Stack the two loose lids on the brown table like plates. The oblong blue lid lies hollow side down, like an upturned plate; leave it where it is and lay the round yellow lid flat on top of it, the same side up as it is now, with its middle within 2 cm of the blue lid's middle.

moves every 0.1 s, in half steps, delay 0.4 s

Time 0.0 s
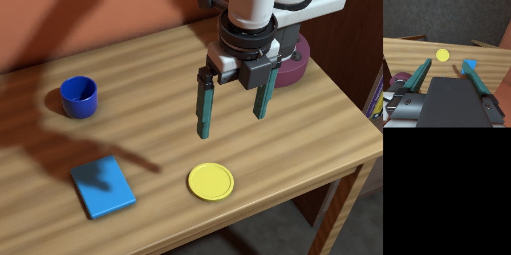C549 R520643377500600500410500456080

hold
R500510502
R501526506
R502544511
R503562513
R503576517
R502584519
R504588519
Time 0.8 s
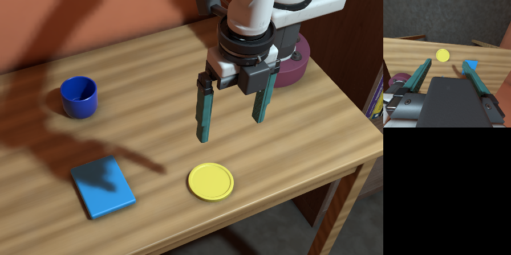C549 R520649378500600500410500456080

R504590519
R503590517
R503590517
R503580515
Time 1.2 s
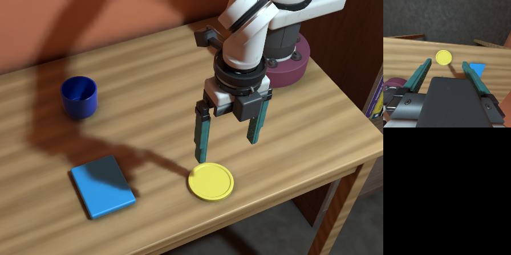C549 R521667382500600500410500456080

R502564509
R501548504
R501532504
R500516502
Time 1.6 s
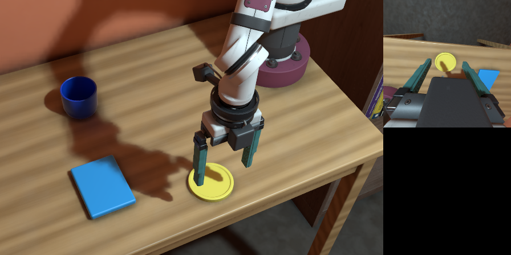C549 R522687386500600500410500456080

R500506500
hold
hold
R500500500
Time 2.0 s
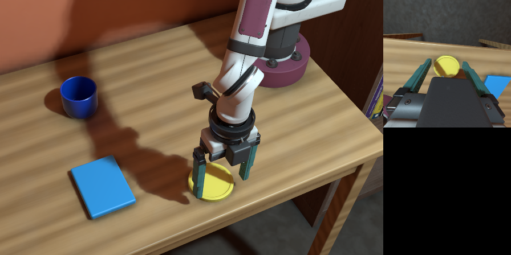C549 R522695387500600500410500456080

R498512500
R498524500
R498524502
R497520504
R497516505
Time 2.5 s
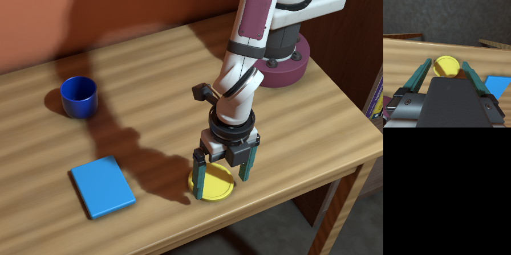C549 R522695387500600500410500456080

R496510507
hold
R499500504
R500500502
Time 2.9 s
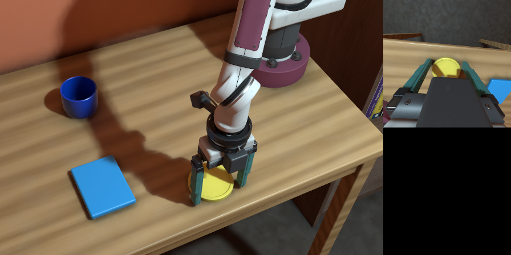C549 R521700387500600500410500456080

R500500502500500500492
hold
hold
hold
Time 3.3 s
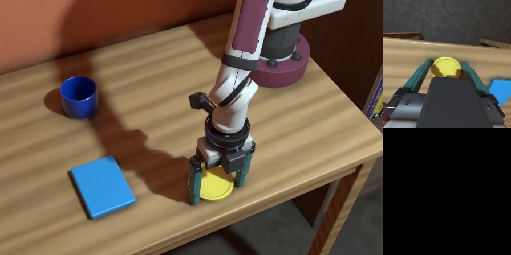C549 R521701388500600500410500456080

hold
hold
R500500500500500500493
hold
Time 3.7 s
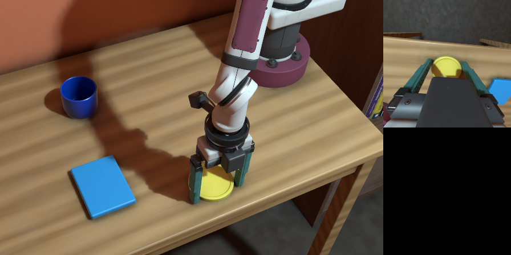C549 R521701388500600500410500456078

R500500500500500500504
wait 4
R498490500
R492478498
R476470497
R458466495
R432468494
R412476492
R402486492
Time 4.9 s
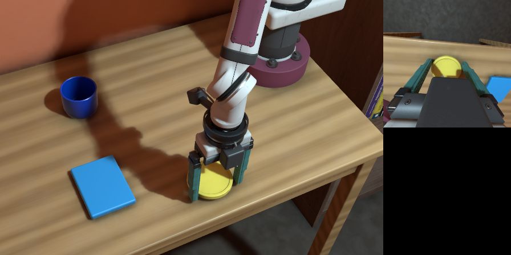C549 R518697388500600500410500456078

R398494491
R398502489
R402508490
R414510492
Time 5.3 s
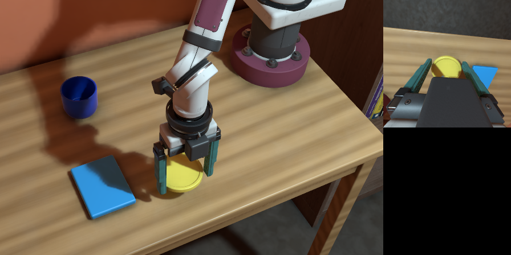C549 R501692386501600500410501456078

R432510494
R452508494
R470508496
R486506499
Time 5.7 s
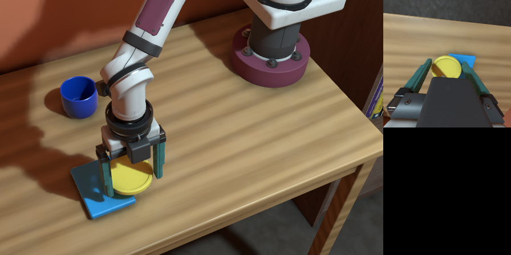C549 R480693385501600500410501456078

hold
R500500500
hold
hold
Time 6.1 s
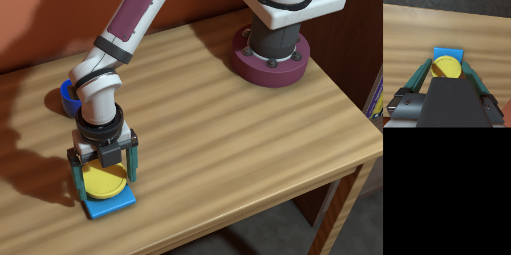C549 R473694384500600500410500456078

R500508500
R502518500
R502516500
R500510500
R500506500
R500504500
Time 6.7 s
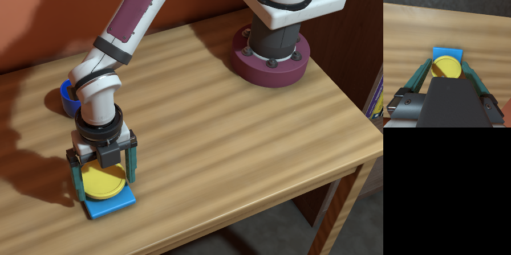C549 R473695384500600500410500456078

hold
hold
R500500500500500500510
hold
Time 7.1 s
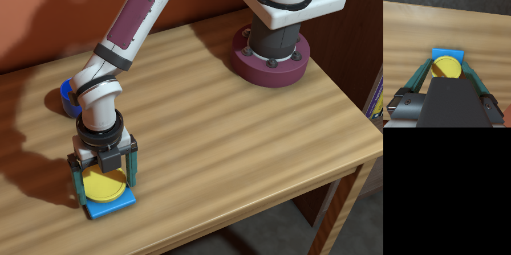C549 R473698384500600500410500456078

hold
hold
hold
R503500496
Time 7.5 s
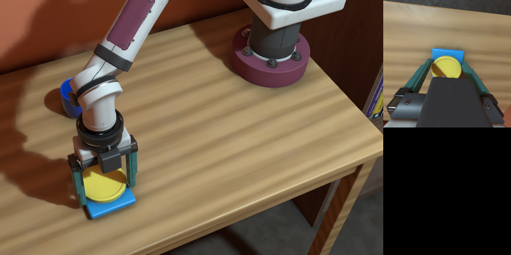C549 R473698384500600500410500456080

R503498495
R503488495
R504476493
R504462491
R504452491
R506444489
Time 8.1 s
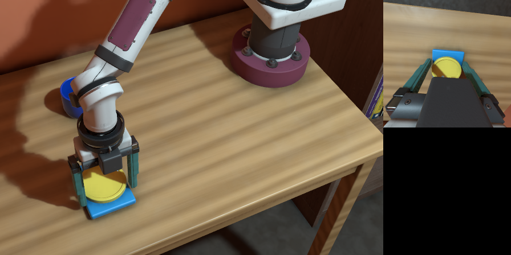C549 R473697383500600500410500456080

R506444489
R504454493
R503468495
R501484496
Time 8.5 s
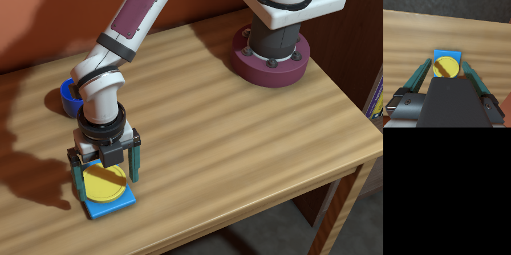C549 R474688381500600500410500456080

hold
R500500500
hold
hold
